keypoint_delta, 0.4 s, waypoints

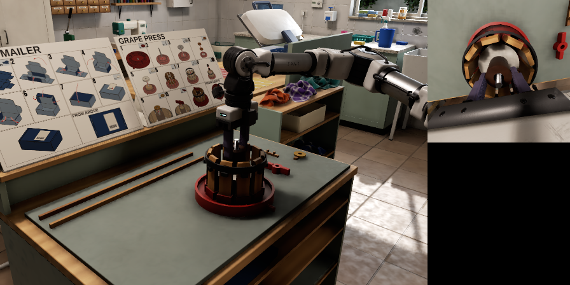R 63 385 904, -1 100 0, 65 1 76, 51. Base. Camera 1412, 1 37 93, 100 -2 0

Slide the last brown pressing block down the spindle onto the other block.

R500502500493500492507500509 B500500500
